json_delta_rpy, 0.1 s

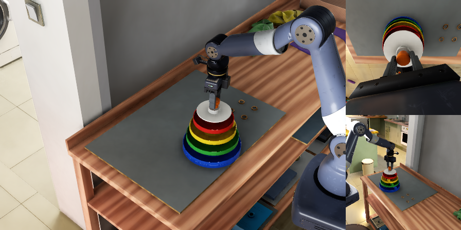R 534 -86 233, 0 0 -100, 6 -100 0, 37. Base. Camera 63 1135 1280, 35 -67 -65, -89 -46 0

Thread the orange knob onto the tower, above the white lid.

{"arm": {"position": {"x": 0.3, "y": -0.3, "z": -0.2}, "grip": 0.41}}
